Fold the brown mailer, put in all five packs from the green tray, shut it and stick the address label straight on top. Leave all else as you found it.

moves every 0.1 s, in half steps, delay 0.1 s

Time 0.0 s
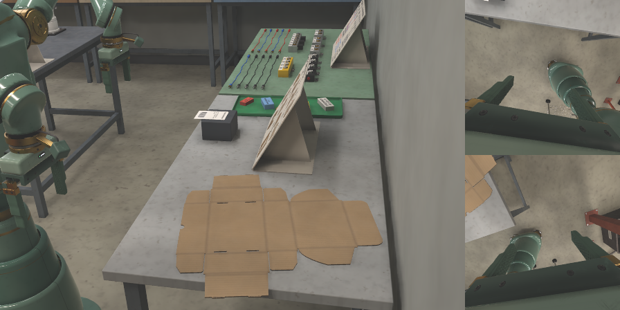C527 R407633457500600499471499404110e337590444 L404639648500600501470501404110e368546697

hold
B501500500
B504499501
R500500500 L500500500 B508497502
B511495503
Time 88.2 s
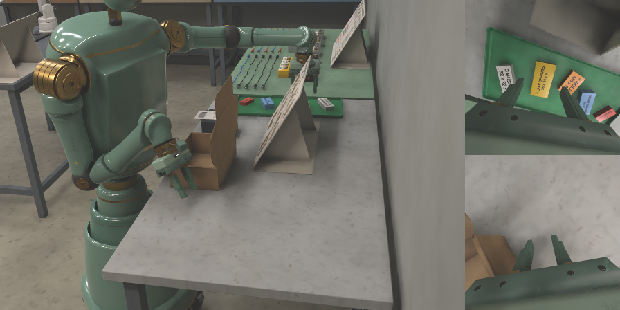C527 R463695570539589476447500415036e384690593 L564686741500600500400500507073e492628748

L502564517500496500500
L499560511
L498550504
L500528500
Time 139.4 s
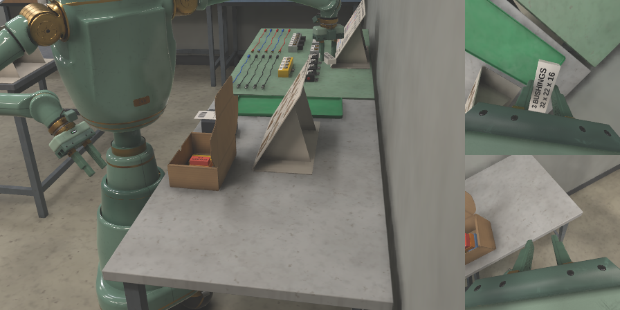C527 R406663551560573468453501412036e303616585 L587653750501600500598499519034e516581750

R498456499e499452497 L500454500e497470501
R498456499502498501500e500452496 L500456500e497470501
R500462500e502456496 L497462501e498474499
R500470500e502460501 L498470499e499478497
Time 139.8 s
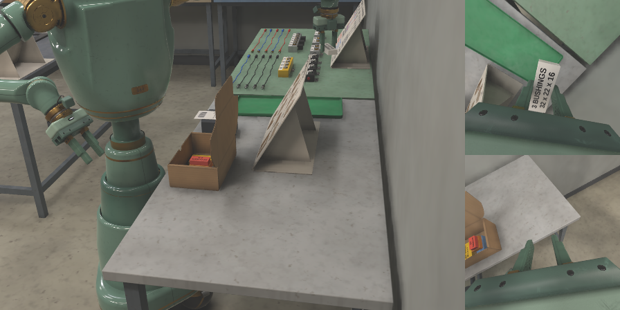C527 R406654551560574469453501412036e303606585 L587644750501600500598499519034e516575751

R500482500e502470501 L500482500e499488497
Re501484498 L500492500500500500500e501496498
hold
hold
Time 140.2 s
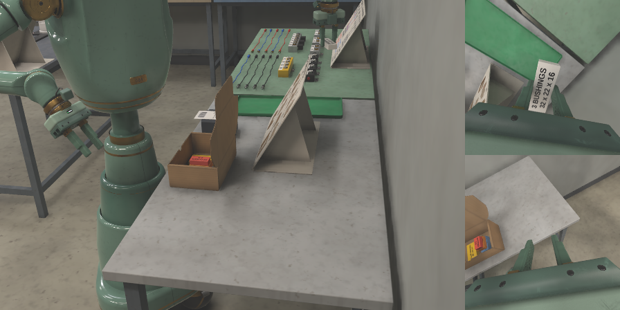C527 R406650551560574469453501412036e303600585 L587640750500600500598500519034e516572751

R500496500
hold
L496498500500502500500
L476500485500512500500
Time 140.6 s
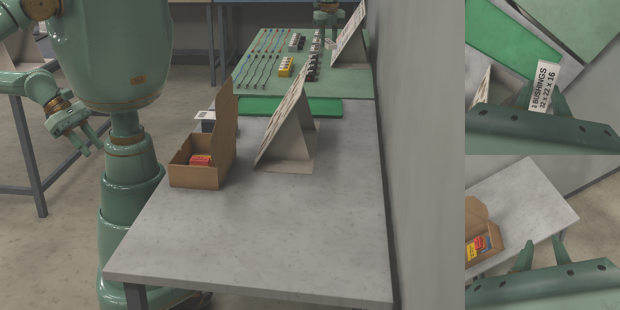C527 R406649551560574469453501412036e303600585 L587640749500600500598500519034e516572751

L450504471500524500500
L413510459500538500500e476380515
L386514454499548502500
L372518456499552502500
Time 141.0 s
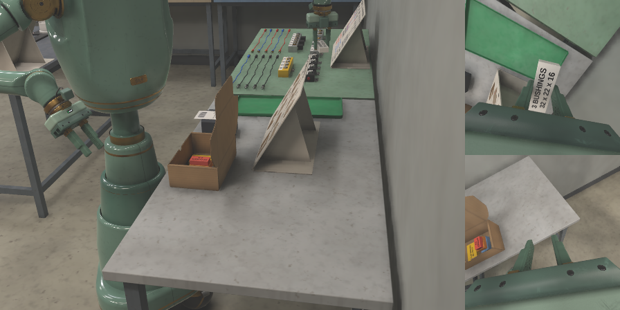C527 R406649551560574469453501412036e303600585 L577641744501600501600499502034e513554753

L368524458498556504500
L369530461498560504500
L372536465499560502500
L371544466499560502500
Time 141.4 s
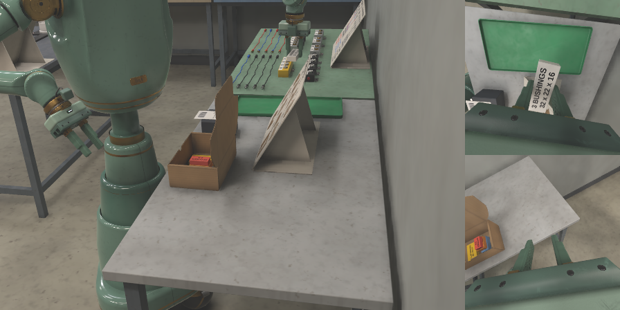C527 R406649551560574469453501412036e303600585 L550646735501600501592499462034e506538755

L374548466499560502500
L379550459499558502500e514518494
L383552448499558502500e516546508
L394548431499554502500
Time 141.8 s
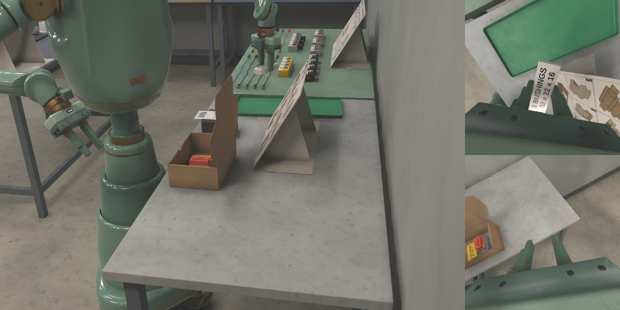C527 R406649551560574469453501412036e303600585 L527655729500600501571500429034e506537754

L407542415498550499500
L420534402498544499500
L428528392498540499500
L436524385500536500500
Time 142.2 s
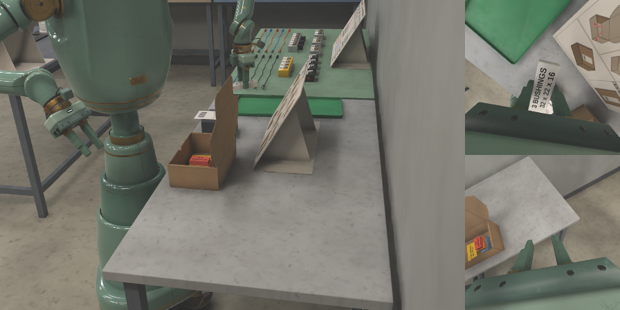C527 R406649551560574469453501412036e303600585 L503667710500600500534500406034e512556755

L442518382500532500500
L448514380498528499500
L449512377499526497500e493650415
L453510374501526498500e491632392
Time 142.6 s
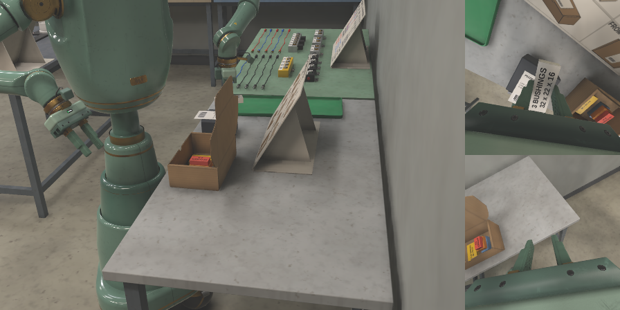C527 R406649551560574469453501412036e303600585 L490671684499600500510500401034e513590748

L454508372500526500500
L456508373499524502500
L456508373498524499500
L459514379498522499500
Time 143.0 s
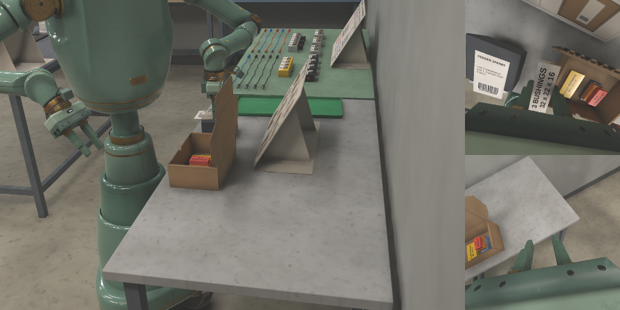C527 R406649551560574469453501412036e303600585 L480674657500600500491500400034e510615722

L464528391498518499500
L476556429497512501500
L488578467497506501500
L495578493
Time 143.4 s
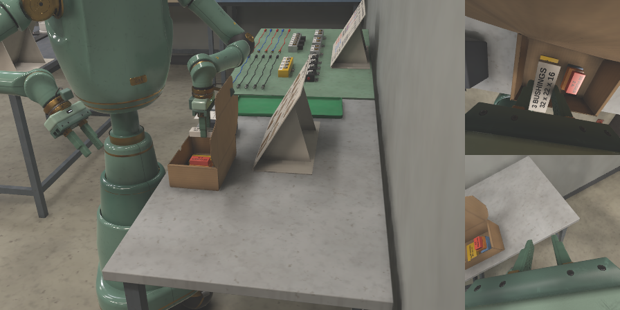C527 R406649551560574469453501412036e303600585 L473681634500600501478501403034e503624700

L499564502
L501550503
L501538503
L501520503
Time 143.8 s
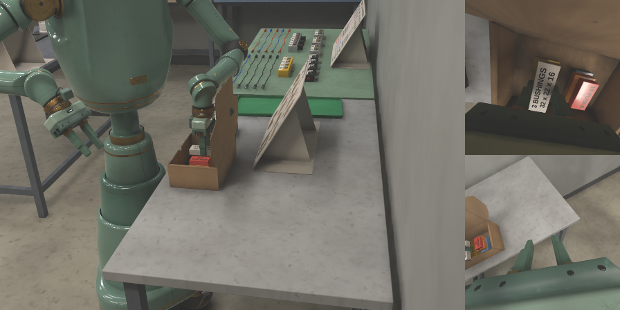C527 R406649551560574469453501412036e303600585 L472695633500600500477500403034e497629700

hold
hold
hold
L501500503500500500516
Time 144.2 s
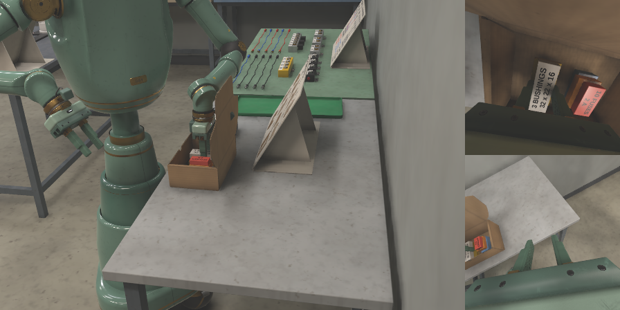C527 R406649551560574469453501412036e303600585 L472698633500600499477500403034e496629700

hold
hold
hold
L500492500
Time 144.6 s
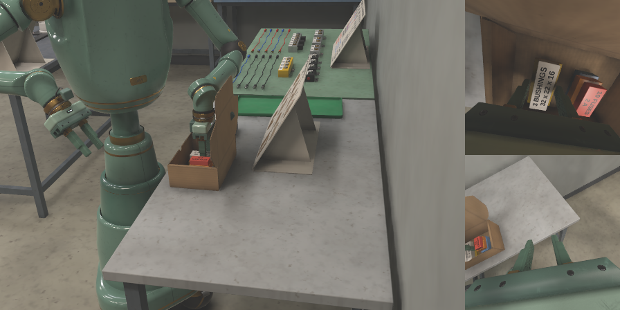C527 R406649551560574469453501412036e303600585 L472698633500600499477499403050e496629701

L500468500
L500440500
L500412500
L499394506
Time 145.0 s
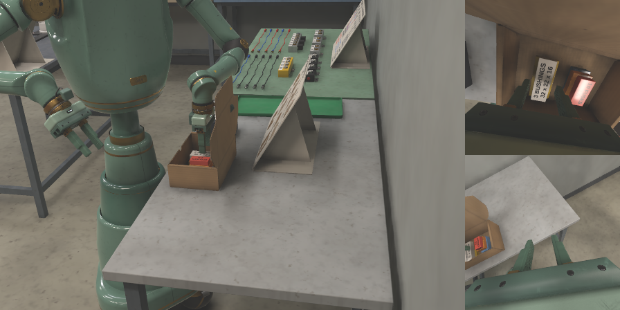C527 R406649551560574469453501412036e303600585 L472689633500600499477499403050e498628701

L490400533
L492414559503500499494
L520414574
L552408577502500501497
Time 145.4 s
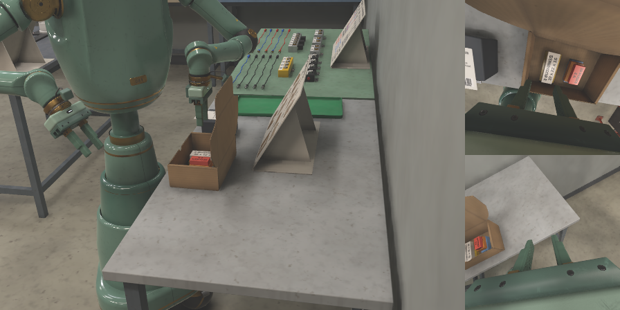C527 R406649551560574469453501412036e303600585 L471668642500600499477499403044e506621703

L575408568502502501500
L587410559
L598412546e534412572
L607418533503500499497
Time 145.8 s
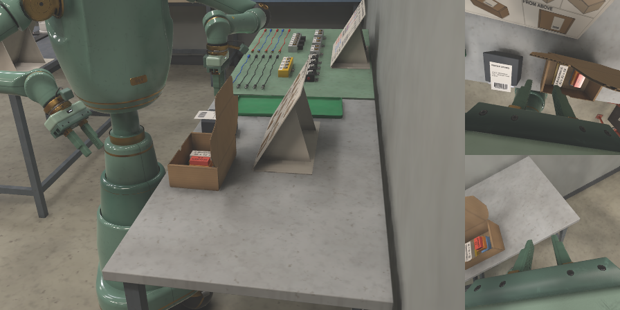C527 R406649551560574469453501412036e303600585 L487648655500600499476499403041e519603718

L613428516
L609438503
L590454497
L561470496
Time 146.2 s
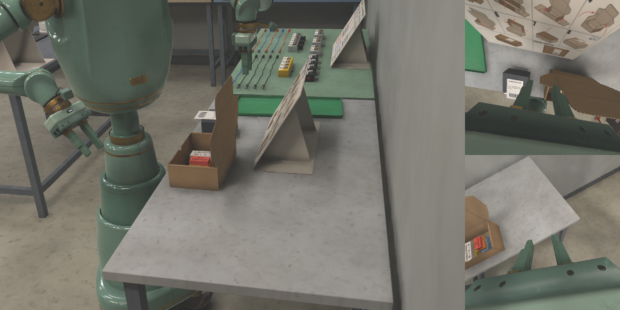C527 R406649551560574469453501412036e303600585 L511633658500600500477500403038e522588729

L532486499
hold
hold
hold
B500498503
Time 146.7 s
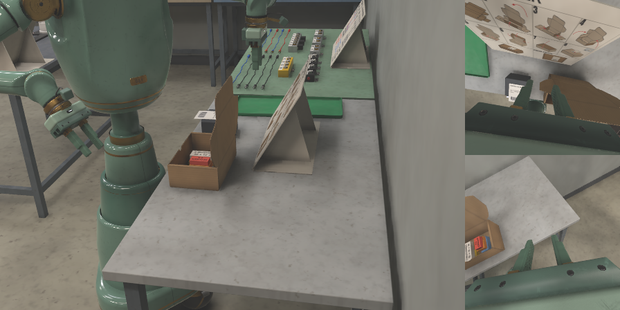C527 R406649551560574469453501412036e303600585 L516631658500600500477500403038e523586729

B501492512
L498498499 B502483523
B502475534
B503468545
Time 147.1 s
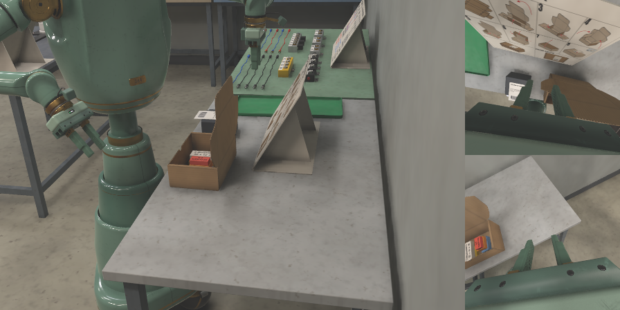C527 R409649550561574471457501410036e304600579 L515631660500600500480500402038e518586731

B505461555
B506455563
B506451569
B507448574
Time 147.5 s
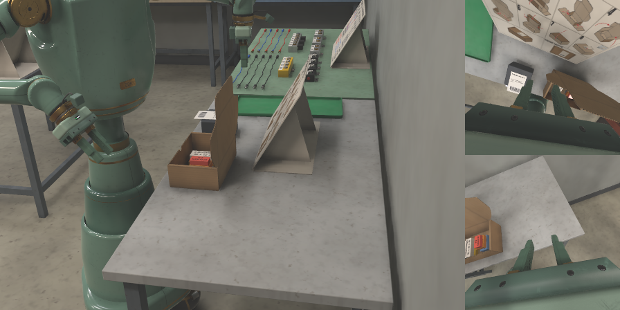C527 R417649541565574481471501404036e310600553 L505631666500600500496500400038e497586737

B508446576
B508446576
B507447575
B507449572
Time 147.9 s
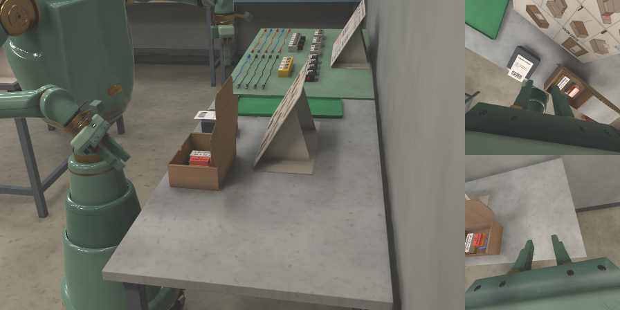C527 R432649531567574497493501400036e325600519 L489631673500600500518500402038e466586741

B506452567
B505458558
B505464550
B504471541
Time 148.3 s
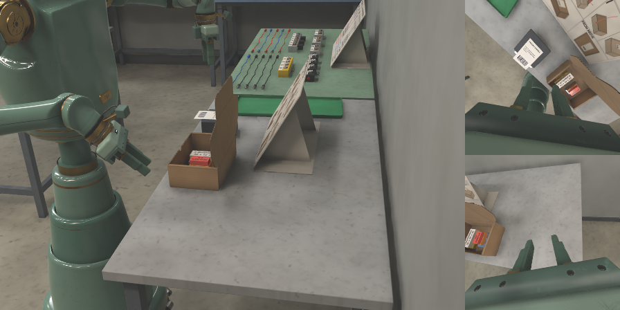C527 R447649525567574510513501401036e344600493 L474631675500600500537500407038e439586738

B502479530
B501488517
hold
hold
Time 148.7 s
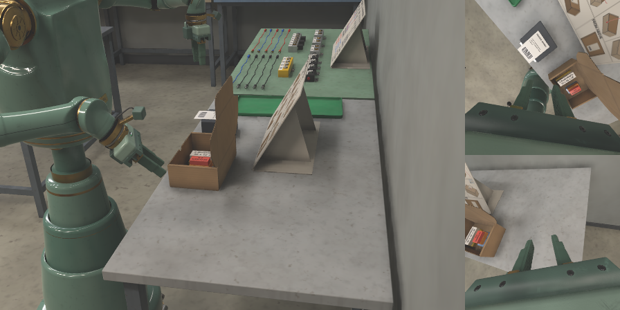C527 R454649523565574516522501403036e355600481 L468631676500600500546500411038e426586734

hold
hold
hold
hold
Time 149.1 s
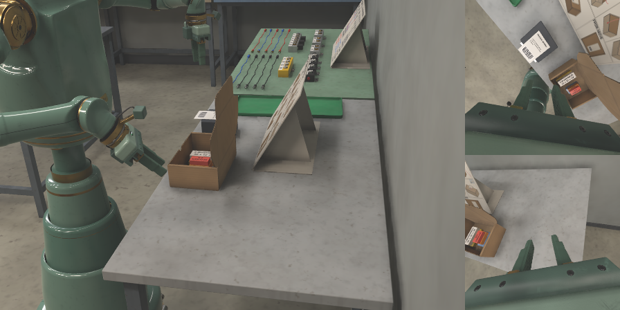C527 R455649524565574516523501403036e355600481 L468631676500600500546500411038e426586734

hold
hold
R500506500 L500506500
R500518500e505510496 L500518500e503500504
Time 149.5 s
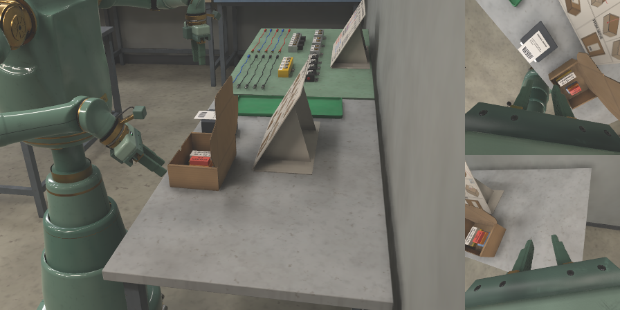C527 R454649524565574516523501403036e355600481 L468631676500600500546500411038e426586734

R500534500e507520490 L498534499e506508505
R500548500e506530492 L500546500e506522505
R500552500e506536497 L500552500e504530505
R500548500e506536497 L500548500e504534502
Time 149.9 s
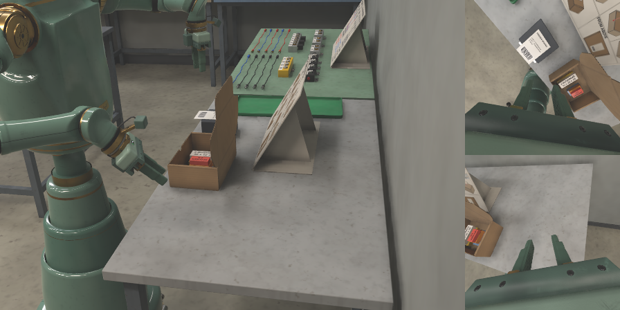C527 R454657524565574516523501403036e356604480 L468638676500600500546500411038e427588735

R497540501e505532494 L498542499e505534503
R500540500e505532494 L500542500e505534503
R500544500e507534495 L500542500e505536503
R500542500e507532495 L500542500e505538503
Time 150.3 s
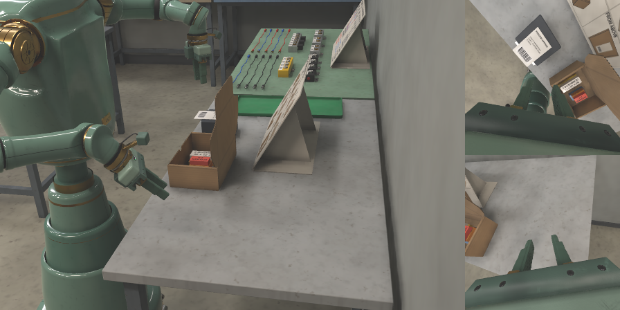C527 R454667524565574516523501403036e357612479 L468648676500600500546500411038e428596736

R498532499e506524492 L497534501e505534503
R497520501e507514490 L497520501e503524504
hold
R500500500
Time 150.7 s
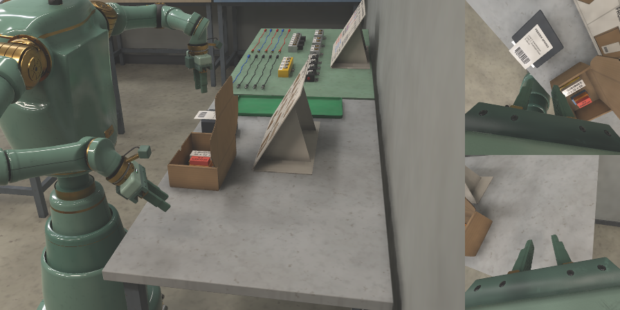C527 R454674524565574516523501403036e358617478 L468655676500600500546500411038e429603737

hold
hold
hold
R513494523501504503500 L509516482502512492500
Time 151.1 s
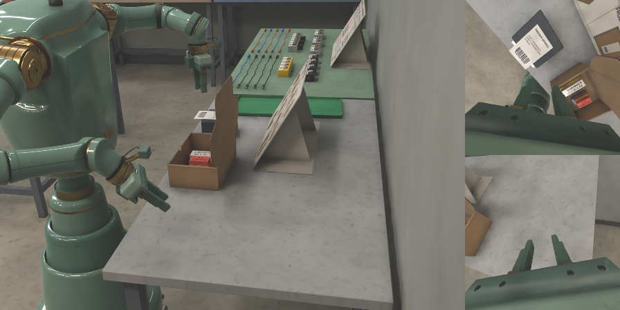C527 R454674524565574516523501403036e359617477 L468655676500600500546500411038e429603737

R525486551499510506500 L521532464503528481500
R538478583499516511500 L534548439503544468500
R542472605500520513500 L544562419504554457500
R537472623499524515500 L545568410504560453500
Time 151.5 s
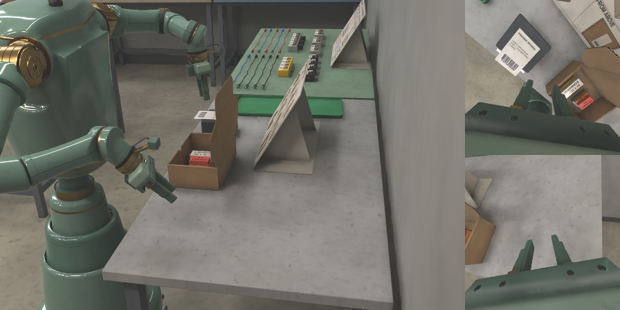C527 R459672533563577512516502401036e366633484 L472662669513599501528497404038e433609733

R526480631499526515500 L540564410505560455500
R520498635499524515500 L527550426503548463500
R514518634497524514500 L516532448500532473500
R511532630497524514500 L507516474501518485500
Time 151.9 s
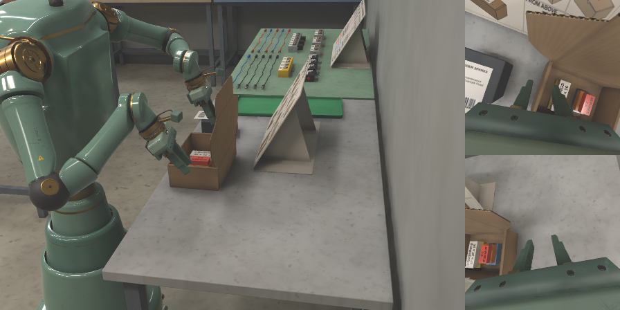C527 R466667557557582502500503400036e393654511 L480674652538592495490499401038e437624723

R509538620498522512500
R506536596499516511500 L501500498
R503526563499510506500
R502516530501506503500
